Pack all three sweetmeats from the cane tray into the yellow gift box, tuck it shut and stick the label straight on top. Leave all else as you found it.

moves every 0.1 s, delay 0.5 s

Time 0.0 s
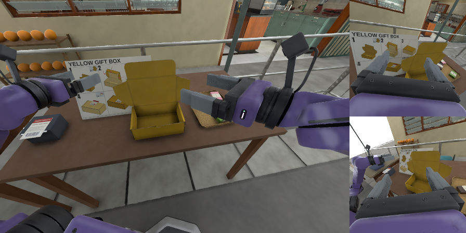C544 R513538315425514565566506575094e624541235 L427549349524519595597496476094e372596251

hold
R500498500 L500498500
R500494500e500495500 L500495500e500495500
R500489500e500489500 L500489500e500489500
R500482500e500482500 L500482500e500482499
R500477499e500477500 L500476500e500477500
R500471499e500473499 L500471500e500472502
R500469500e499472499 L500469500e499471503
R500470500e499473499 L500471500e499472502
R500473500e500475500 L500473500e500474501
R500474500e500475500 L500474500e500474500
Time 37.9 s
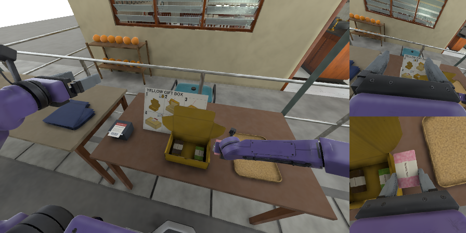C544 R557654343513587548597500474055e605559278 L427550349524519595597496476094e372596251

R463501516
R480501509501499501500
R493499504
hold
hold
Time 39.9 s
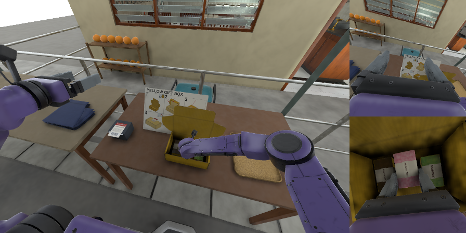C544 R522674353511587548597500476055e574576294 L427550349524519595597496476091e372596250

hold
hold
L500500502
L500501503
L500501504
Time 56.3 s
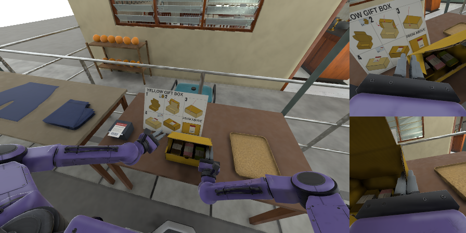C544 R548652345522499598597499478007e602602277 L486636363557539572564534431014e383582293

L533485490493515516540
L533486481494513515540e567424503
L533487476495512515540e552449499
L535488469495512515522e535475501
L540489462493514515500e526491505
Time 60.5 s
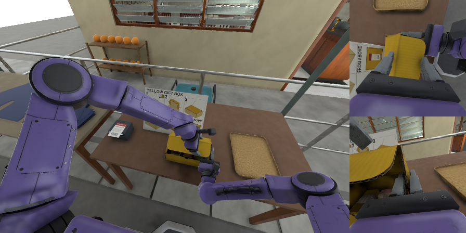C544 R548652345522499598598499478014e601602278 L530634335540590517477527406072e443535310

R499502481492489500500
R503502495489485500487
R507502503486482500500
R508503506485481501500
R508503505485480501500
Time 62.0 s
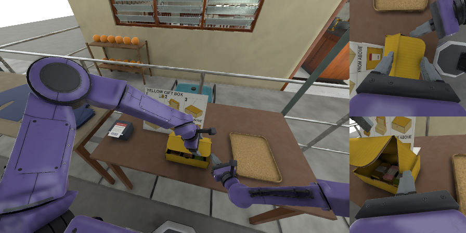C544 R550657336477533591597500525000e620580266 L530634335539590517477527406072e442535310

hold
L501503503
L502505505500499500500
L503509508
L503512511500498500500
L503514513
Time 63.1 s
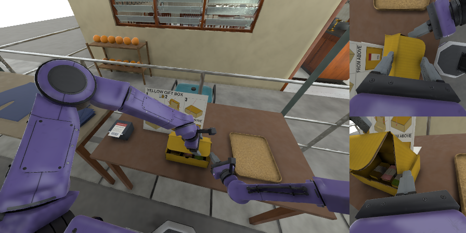C544 R550658339476533591597500525000e619581267 L531637338539590517479527406073e444537312

L503519513
L502519511502500499500
L502518509503500499500
L501518505503500499500
L501517503503500500497
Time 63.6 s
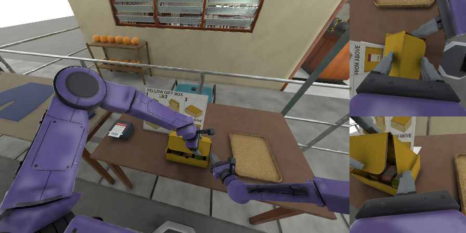C544 R550658339476533591597500525000e619581267 L532643343539590519479528406072e448542315

L500515500502500500500
L499513497
L499513495498500501500
L499512494493500502500
L498510493489500502500
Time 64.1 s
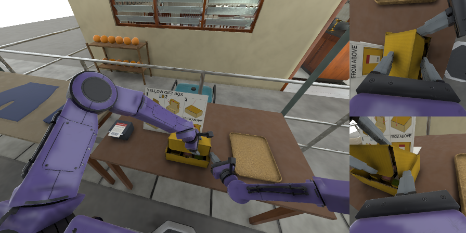C544 R550658339476533591597500525000e619581268 L533650345540589522479532408071e453544315

L499507494489500502500
L499506496491500502500
L499505497494500501500
hold
hold
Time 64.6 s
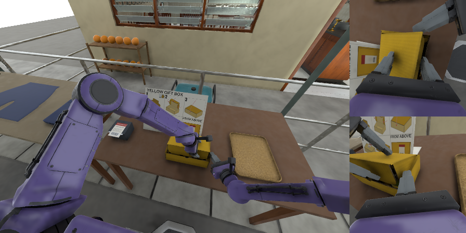C544 R550658339476533591597500525000e619581268 L532654343539590519479529407071e453546316

hold
hold
L499503497498500501500
L499505495497500501522
L498507492496500501500
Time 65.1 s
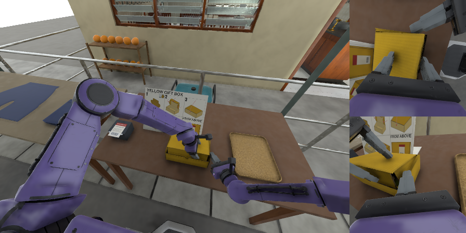C544 R550658339476533591597500525000e619581267 L532655342538592513479522405070e450550318

L498509491496500501500
L499511493
L499516493
L500517495
L500515498e507506501
L500512499e505505501
L500509500e503504501
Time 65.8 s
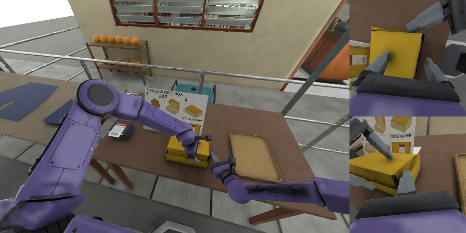C544 R550658339476533591597500525000e619581267 L531656340537592510478519404093e450551318

Le501503501
hold
hold
R502499503499500499500 L500494500
R504493503499499499500 L499484500
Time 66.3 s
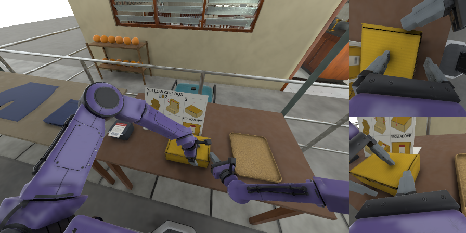C544 R550658339476533591597500525000e619581267 L531662338537592510478519404093e452553319

R511486496499498499500 L494473501500499500500
R517480486499497499500 L486469502503499500500
R515481481498495497500 L474477503508498500500e491463485
R509484483496493496500 L463487505511498500500e501459479
R502489489495491495500 L457497505512498500460e500465481
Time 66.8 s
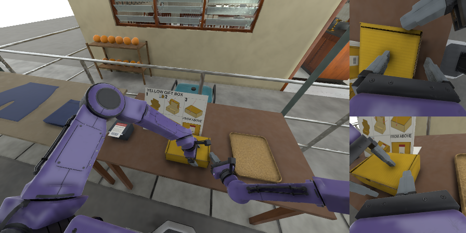C544 R550658338476533591597500526000e620580267 L531662338537592509478518404092e451552318

R498493494494490494500 L455501506511498500460e479485492
R496495498494490494500 L457503505511498499460e458504503
R493495499494489493500 L458504506512497499483
R491494499493487492500 L451504508514497499500
R490493498491484491500 L442504509517496499500
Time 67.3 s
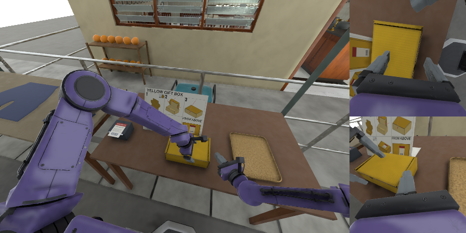C544 R555651333471537588595497532000e626572256 L521652339537591519480527406092e448538312

R491492497490482490500 L435504511520496499500
R490491497489481489500 L432505512522496498500
R490491497489481488500 L431505515522496499500
R490491498489481488500 L431505517522496499500
R491491499489481488500 L431505518523495499500
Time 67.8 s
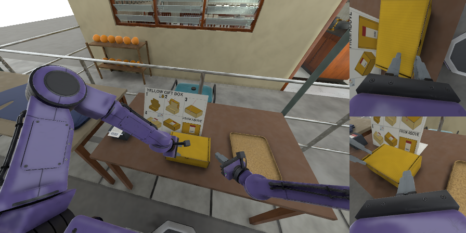C544 R553648332461549578587492548000e625563255 L501653342537586536484544412036e425543312

R492491500489481489500 L432505519523495499500
R494490505489481489500 L431505520523495499500
R495490512489481489500 L430505521524495499500
R498489522489481489500 L430506519524495499500
R500489530489481488500 L430507518524495500500
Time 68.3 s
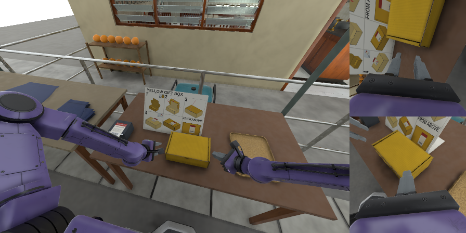C544 R549644331452567557568488572000e617546260 L472655348535569563490569429036e394557301

R503488540490481489500 L429508516523495500500
R503489547490482489500 L428509514523495500500
R489497547492486492500e466522538 L429508513523496500500
R470508542495491495500 L432507512523496500500
R454518536498495497500 L442505511520497499500
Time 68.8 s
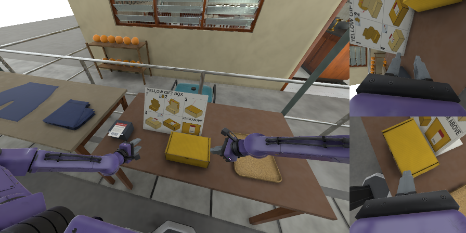C544 R547640335452582531544492590000e605538268 L443657357531543585497590456036e374576277

R447523531 L454504508516498499500
R454520524500499499500 L472501505511498499500
R467514516 L487500503
R483507509
hold
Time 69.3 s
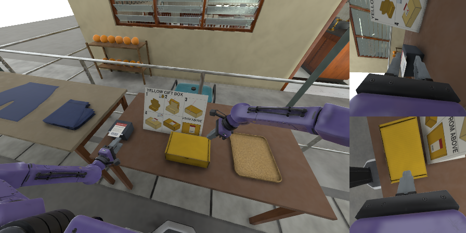C544 R542639354458590510523500597000e589546283 L412661362524512596499599488036e377579282

hold
hold
R500501500
hold
L500500502
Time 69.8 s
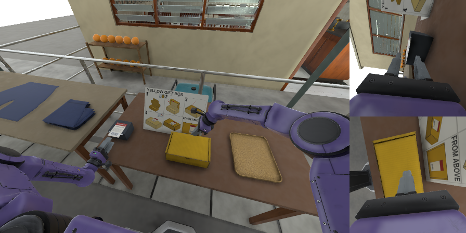C544 R526645362459591509521500598000e577554290 L402662364523500597500600500036e380582287

L502500507
L503500513
L505500521
L505500524
L505500521
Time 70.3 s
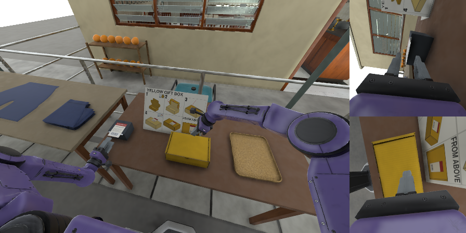C544 R526646362459591509521500598000e577554290 L402662364523500597500600500036e380582287

L504500514500500500464
hold
L501500503
hold
hold
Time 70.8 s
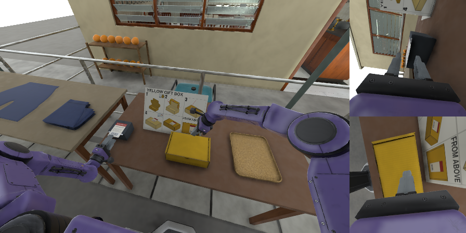C544 R526646362459591509521500598000e577554290 L404662371523500597500600500036e384582293

R500500500
hold
hold
hold
hold
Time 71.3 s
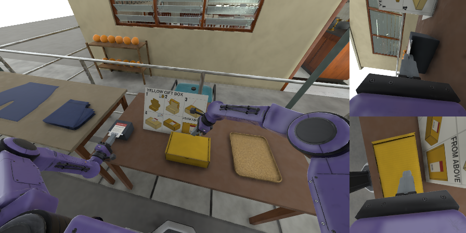C544 R526646363459591509521500598000e577554290 L405662374523500597500600500000e385583294

L499495500
L499489499
L499480497
L500475495e479487470
L509474492
L520478490
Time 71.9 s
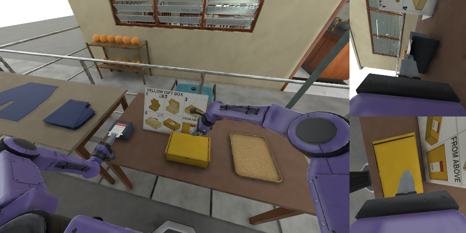C544 R526646362459591509521500598000e577554290 L405662374523500597500600500000e384582294

L536486489
L549493488
L558497487
L562499486
L562500485
